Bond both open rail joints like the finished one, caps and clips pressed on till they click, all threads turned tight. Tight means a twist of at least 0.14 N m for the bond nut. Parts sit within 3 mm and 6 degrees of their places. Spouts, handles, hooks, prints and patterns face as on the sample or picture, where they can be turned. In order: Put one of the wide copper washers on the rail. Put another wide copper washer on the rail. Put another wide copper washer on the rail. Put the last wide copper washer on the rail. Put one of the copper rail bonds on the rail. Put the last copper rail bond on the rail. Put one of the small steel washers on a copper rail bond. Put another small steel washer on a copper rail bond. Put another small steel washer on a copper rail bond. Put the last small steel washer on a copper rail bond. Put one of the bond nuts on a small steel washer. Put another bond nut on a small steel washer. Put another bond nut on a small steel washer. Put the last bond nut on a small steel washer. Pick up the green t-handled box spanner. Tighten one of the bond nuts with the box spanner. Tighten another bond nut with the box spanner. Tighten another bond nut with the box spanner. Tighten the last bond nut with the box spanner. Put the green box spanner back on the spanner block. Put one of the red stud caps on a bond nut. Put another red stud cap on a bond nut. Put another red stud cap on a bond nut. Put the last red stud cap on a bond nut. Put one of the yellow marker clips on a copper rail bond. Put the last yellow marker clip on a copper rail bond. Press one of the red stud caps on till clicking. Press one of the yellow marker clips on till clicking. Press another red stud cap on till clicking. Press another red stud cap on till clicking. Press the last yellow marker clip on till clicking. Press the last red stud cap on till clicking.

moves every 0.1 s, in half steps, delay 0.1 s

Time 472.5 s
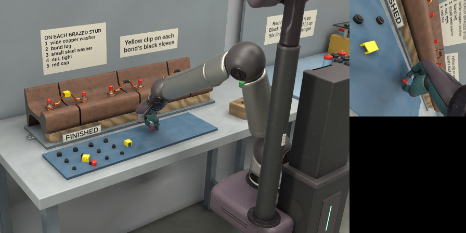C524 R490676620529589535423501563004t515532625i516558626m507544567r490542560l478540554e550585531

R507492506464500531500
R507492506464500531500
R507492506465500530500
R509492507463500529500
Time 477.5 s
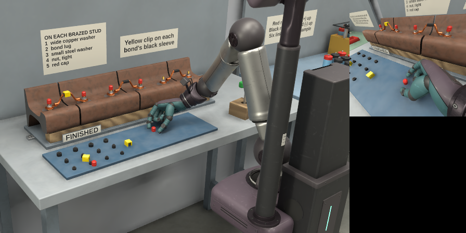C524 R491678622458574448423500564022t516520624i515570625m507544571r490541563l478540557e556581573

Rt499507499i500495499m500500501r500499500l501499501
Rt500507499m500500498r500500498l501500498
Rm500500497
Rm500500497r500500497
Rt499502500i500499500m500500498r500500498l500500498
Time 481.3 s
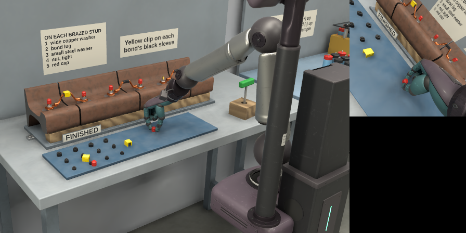C524 R491678621500600500414500551004t515533625i516560626m506544574r490541566l479539560e567576558

R501452504500498500500t501509498m500500497l501500497
R501430517t501506499i501495499m500500497r500500497l501500497
R505410535500496500500t500505499m500500497
R509402558500494500500m500500497r499501498l500501499
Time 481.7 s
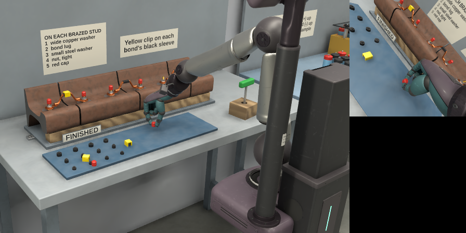C524 R491672622500600500414500551003t515534625i516560625m506544571r491541562l479539556e571576557

R511404578500494500500
R513414595500494500500
R513428608500492500500e435510523
R513440616500492500500
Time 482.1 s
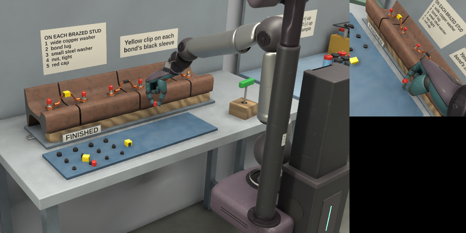C524 R492656633500600500412500548003t515534625i516560626m507544568r490541560l479540555e571576558

R514450622500492500500
R515458625500494500500
R516466627499494502500
R516474627499494502500
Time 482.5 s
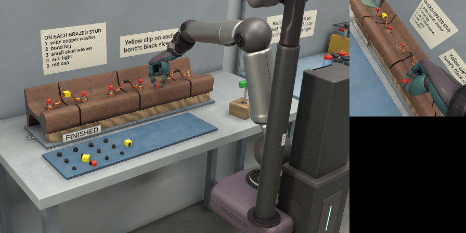C524 R494647653501600500410501544003t515534625i516560626m507544568r490541560l479540555e557579566

R516482629501494502500t501506498i500494498l500501499
R516492627502494501500t502507498i501493498m500500499r500500499
R515502618502494501500t502508498l500501499
R512516597500494500500i501493498m500500498r500501498l500500498
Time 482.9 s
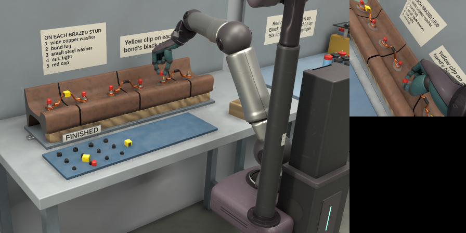C524 R496644675500600500409500541003t515534624i516560625m507544568r490541560l479541554e547586582

R509528563t501508498m500500498
R505528533r500501498l500500499
R503518511t501505498i501495498
Rt500505499m500500501r500500501l501500501
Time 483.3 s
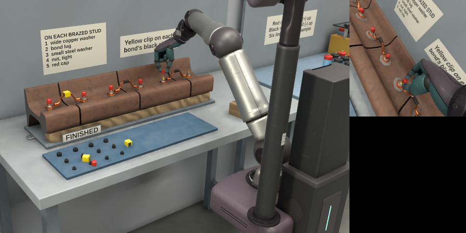C524 R498647688501600500408501538003t516534625i516560626m507544565r490542558l478541553e544593595

Rm500500502r500499502
Ri500495499l501500502
hold
hold
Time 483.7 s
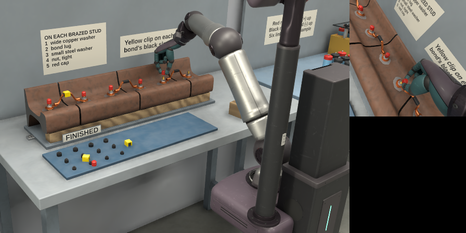C524 R498648688500600500408500539003t515534625i516560625m507544567r490542559l479541554e544593595

hold
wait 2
R502508501
R502516501501500502500e493504502
R502522501
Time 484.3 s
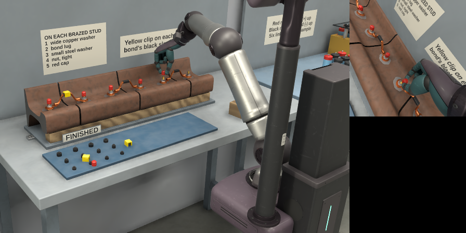C524 R497649688500600500408500539003t515534625i515560626m507544567r490541560l479541555e544593595

R502520501
hold
hold
hold
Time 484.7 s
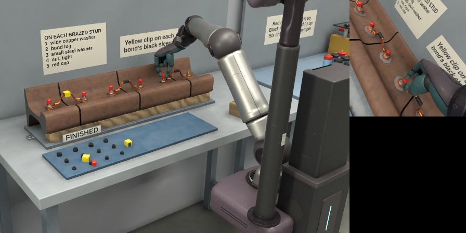C524 R498652688499600500408499539003t515534625i515560626m507544567r490541560l479541555e544594595

hold
Rt500502499i500497499
Rt501500500i500499500
Rt500498500i500502500
Rt500496500i499505500
Rt500491500i500509500m500500502r500500502l500499501
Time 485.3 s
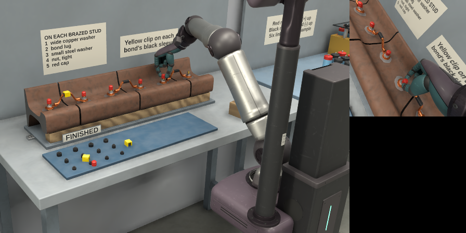C524 R497652688499600500408499539005t515533625i515561626m507544567r490541560l479541555e544594595

Ri500507500m500499503l500500502
Rt500496500m500498504l500500502
Rm500499504r500500502l500500502
Rr500500502
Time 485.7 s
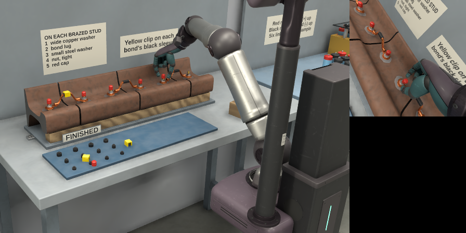C524 R497652688500600500408499539016t515525625i515569626m507543570r490541562l478540556e544594595

Ri500499500r500500502l500500502
Rm499501502r500500502
Rl500500501
Rr500499501
Rr500499501l501499501
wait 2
R502478499500498500500
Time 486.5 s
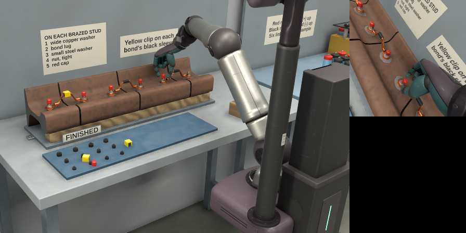C524 R497652688499600500408499539016t515525625i516568626m506544574r490540566l479539560e544594595

R500458492500496500500
R490444468500490500500
R480444438500484500500
R464458405500478500500
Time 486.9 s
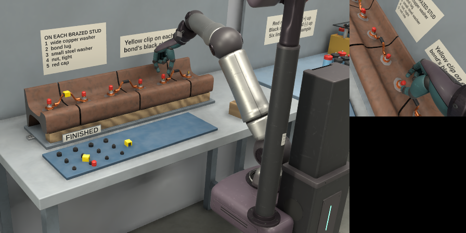C524 R497646686500600500407499536016t515525625i516568626m506544574r490540566l479539560e544593594

R458474384500476500500
R453490371500476500500e516462421
R452500366500474500500e520466422
R452506366500474500500e522470427
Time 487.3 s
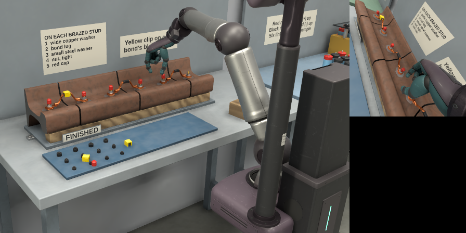C524 R489642667499600501403499523016t515525625i516568626m506544574r490540566l479539560e547587583

R452510366498474499500
R452514368498474499500
R452518366500474500500
R452520366500474500500
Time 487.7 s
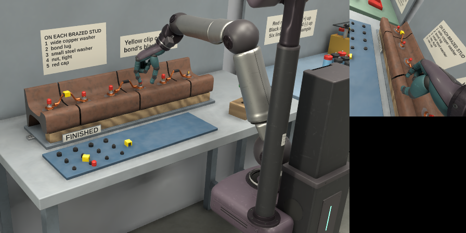C524 R481644645500600500400500508016t515525625i516568626m506544574r490540566l479539560e552582572

R452520366500474500500
R452522368500474500500
R452524368500474500500
R452524368500474500500
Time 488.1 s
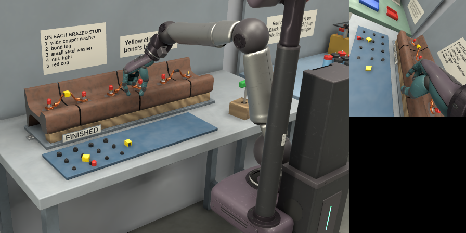C524 R472648623500600501400500493016t515525625i516568626m506544574r490540566l479539560e557579565

R452526368500474500500
R454526369500474500500e500498477
R454528369499474502500e494500478
R454530369499474502500
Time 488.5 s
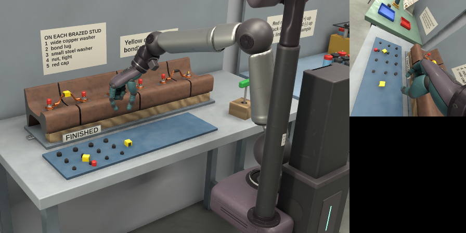C524 R464653601500600501403500478016t515525625i516568626m506544574r490540566l479539560e559578561

R453532371498474499500
R453532371498474499500
R453532371500474500500
R454534375499474502500
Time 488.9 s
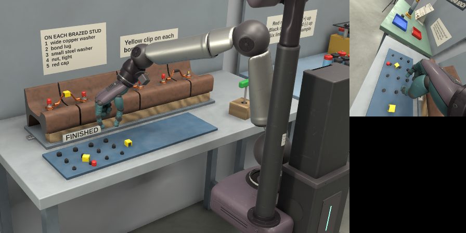C524 R455658579500600500407500463016t515525625i516568626m506544574r490540566l479539560e556579558

R458536382499476502500
R469538410499482502500
R481536441500488500500
R492526471
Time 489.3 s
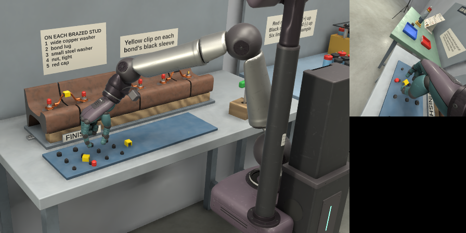C524 R448664561500600501413500452016t515525625i516568626m506544574r490540566l479539560e551581555

hold
hold
hold
hold
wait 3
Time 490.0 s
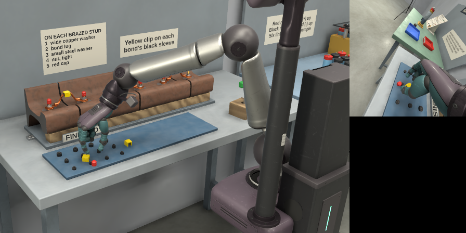C524 R448667559500600501413500450016t515525625i516568626m506544574r490540566l479539560e549581555

R502514501
R502530501499500502500
R502546501e480508498
R504550501
R504544501
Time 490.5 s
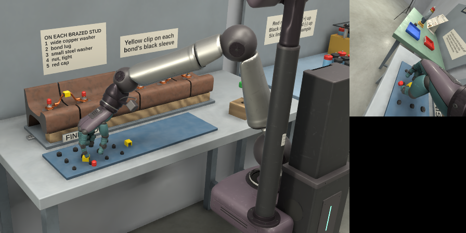C524 R447671559500600500413500450016t515525625i516568626m506544574r490540566l479539560e547582555

R504534499
R502520501
hold
hold
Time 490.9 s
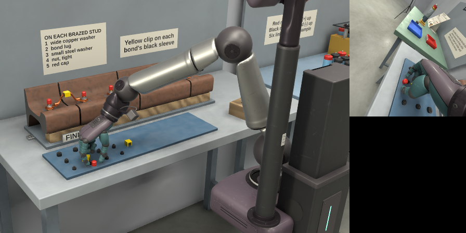C524 R448678559499600500413500450016t515525625i516568626m506544574r490540566l479539560e545583556

R502498499
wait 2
Rt500507500i500494500
hold
Rt500507500i500494500
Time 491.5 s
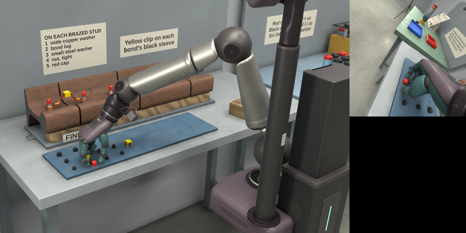C524 R448678559499600500413500450012t515528625i516566626m506544574r490540566l479539560e544583556

Rt500507500i500494500
Rt500506500i500494500
Rt500507499i501493500
Ri500496498
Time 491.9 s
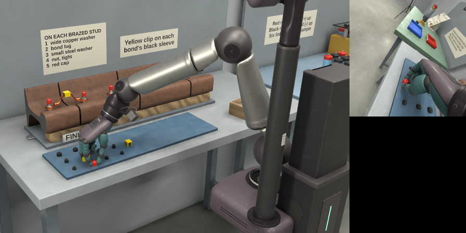C524 R448678559499600500413500450004t515533626i516560626m506544574r490540566l479539560e545583556

Rt500509497i501492497m500500498r500500498l500500498
Rt501510497i501492497m500500497r500500497
Rt501511497i502490498l501500497
Ri502490497m500500497r500500497
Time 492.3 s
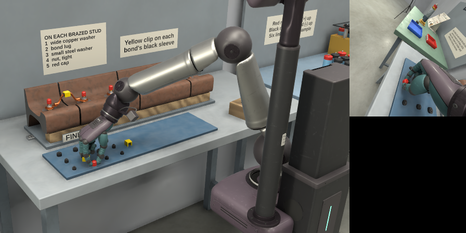C524 R448678559499600500413500450002t515534625i516559626m506544572r490540563l479539558e544583556

Rm500500497r500500497l501500498
Rm500500497l500500498
Rm500500497r500500497l500500498
R502498501
R502488501m500500497r500501498l500501498
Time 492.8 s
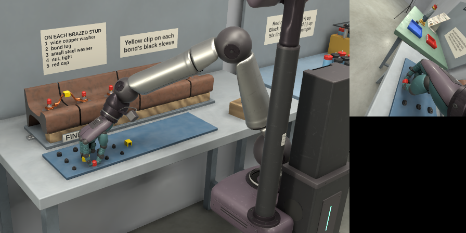C524 R448678559499600500413500450002t515534625i516559626m506544568r490540560l479539555e544583556

R503476503498502499500
R511454513498510499500
R519438530500522500500m500500498r499501499l500501499
R533428559500532500500
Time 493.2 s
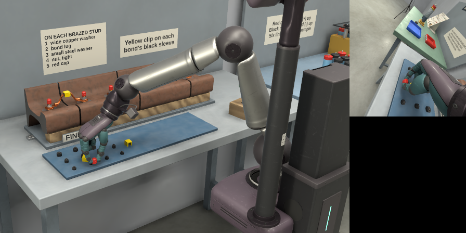C524 R448675559500600500413500452002t515534625i516559626m506544566r490541558l479540553e546583555

R547428586500540500500
R555434607500544500500
R561444617500544500500
R562452619500544500500
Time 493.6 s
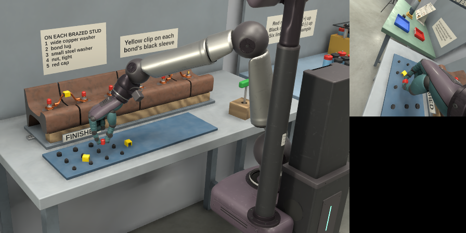C524 R454664571500600500404499471002t515534625i516559626m506544564r490542557l478541552e557579555

R564458622500546500500
R564462622500546500500
R565466624500546500500
R565468624501544498500
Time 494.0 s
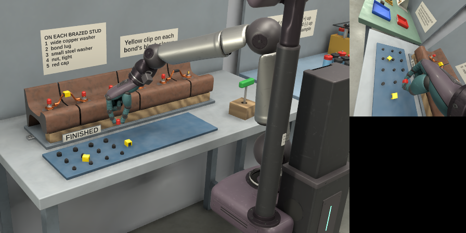C524 R464656592499600499400499496002t515534625i516559626m506544564r490542557l478541552e566576557

R565470624501546498500
R565472624501546498500t503510497i501491497r500501500
R567476625500546500500e500500500
R567478625502544501500e489502501
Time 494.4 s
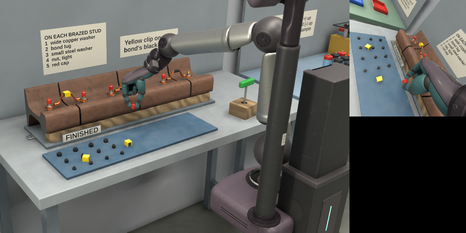C524 R475651612500600499403500523002t515534625i516559626m506544564r490542557l478541552e569576557

R566478627502544501500
R566478627502546501500
R566480627500546500500t500510497
R566482627500546500500
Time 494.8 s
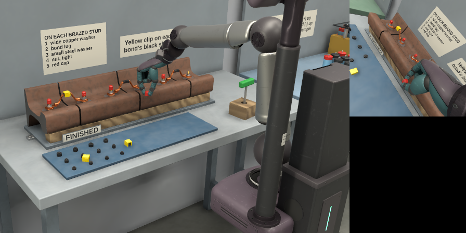C524 R485648634499600500412500547002t517534625i516559626m506544564r490542558l478541552e567576558

R566484627501546498500
R567486625501546498500
R567486625500546500500
R566488627500544500500
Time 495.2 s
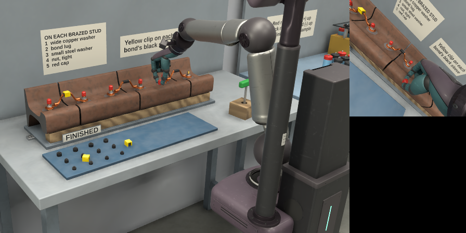C524 R496645655500600499427500569002t516535625i516559626m506544564r490542558l478541552e560578562

R566490627502544501500e433530552
R566492627502546501500
R567494625502546501500
R567496625500546500500
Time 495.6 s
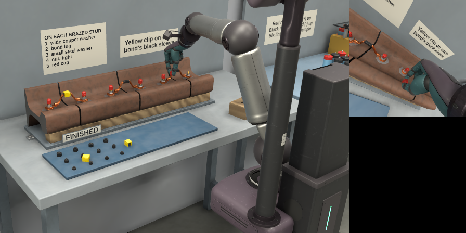C524 R507644676499600499448500585002t516535625i516559626m506544564r490542558l478541552e549582570

R567500625500544500500
R564508622500544500500
R558516612502540501500
R543526583502532501500
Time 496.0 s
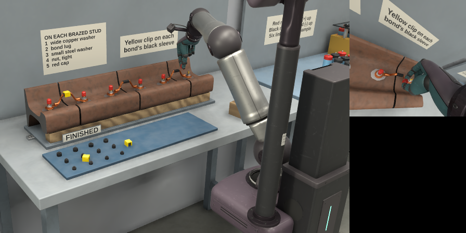C524 R517643697499600499471501596002t516535625i516559626m506544564r490542558l478541552e541590584

R529532552502522501500
R514526523
hold
hold
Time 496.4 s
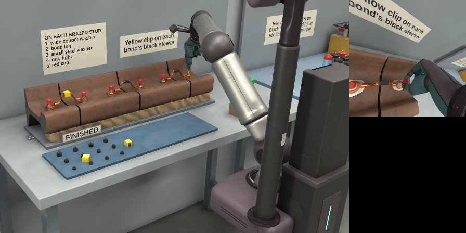C524 R523648708499600500486500599002t516535625i516559626m506544564r490542558l478541552e538596593

Rt499509497i501490497
hold
hold
hold
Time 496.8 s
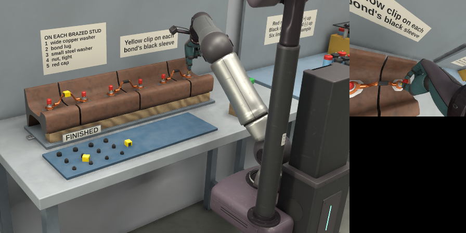C524 R523649709499600500487500599002t515534625i516559626m506544564r490542558l478541552e537597593

hold
hold
R501506496499500498500
R502514494e486508498
R502520494e486508498
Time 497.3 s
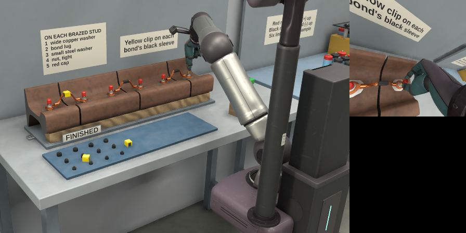C524 R523649708499600500487500599002t514534625i516559626m506544564r490542558l478541552e537597593

R501518496
Rt502510498
hold
hold
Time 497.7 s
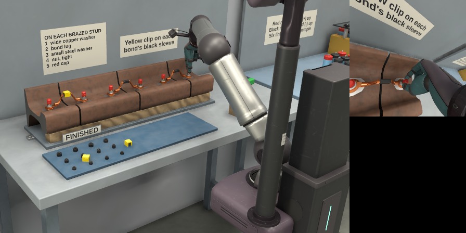C524 R523652708500600499487501599002t515534625i516559626m506544564r490542558l478541552e536597593

R502500499
hold
hold
Rt500505499i501495499
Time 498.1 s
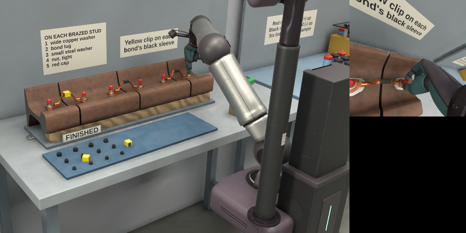C524 R523652708500600499487501599002t515534625i516559626m506544564r490542558l478541552e536598593

Rt499500500i500499500
Rt500498500i500502500
Rt500496500i499504500
Rt500490499i499510499m500500502r500500502l500500502
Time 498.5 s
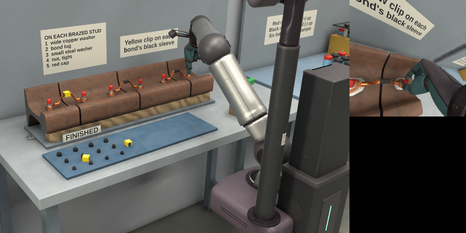C524 R523652708500600499487501599005t515532626i516561626m506544564r490542558l478541552e536597593

Rr500500503l500500503
Rt500495499i500505499m500499507r500500504l500500503
Rr500498505l501498504
Rt500501500i500499500m500501504
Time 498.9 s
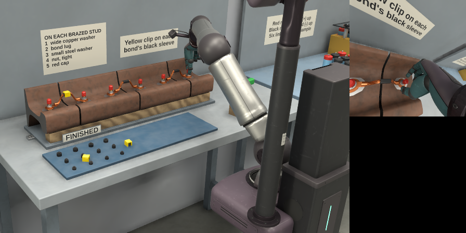C524 R523652708500600499487501599017t515524625i515569625m506543569r490542561l478541555e536598593

Rm500500502r500498503l500500502
Rm500500502r500500502l500500502
Rm500500502r500500502
Rm500500502
Rm500500502
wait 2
R502478499500498500500t500499500i500501500
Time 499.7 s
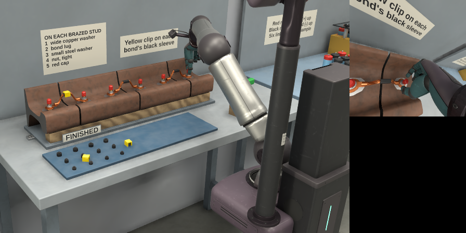C524 R523652708500600499487501599016t515525625i515569625m506543574r490540566l478539559e536597593

R500458494500492500500
R491442474500480500500
R479442450500466500500
R467454424500458500500
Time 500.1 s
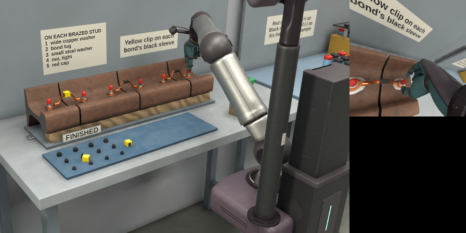C524 R523647707501600499483501598017t515524625i515570625m506543574r490540566l478539559e537596592

R461470410500454500500
R457484401500452500500
R456494398500450500500
R458500399499450502500
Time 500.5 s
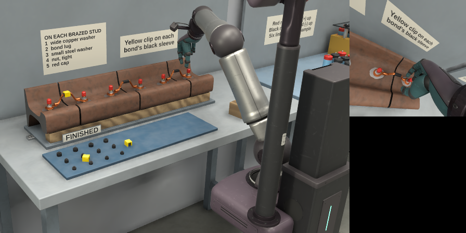C524 R516641693501600500459501591018t515524625i515570625m506543574r490540566l478539559e544588582

R456504398499450502500
R455508400499452502500e542474454
R456510398500452500500
R456512398498452499500
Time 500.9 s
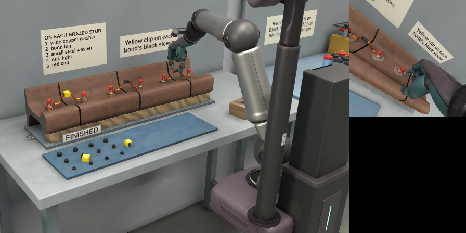C524 R509642677500600500434500575018t515524625i515570625m506543574r490540566l478539559e553582573

R458512399498452499500
R457514401498452499500
R457516401499450502500
R457518401499450502500
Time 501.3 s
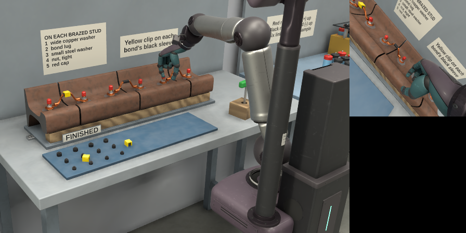C524 R501644660501600500416501555018t515524625i515570625m506543574r490540566l478539559e560579567

R457518401499452502500
R457518401498452499500
R457520401498452499500
R459520401498452499500
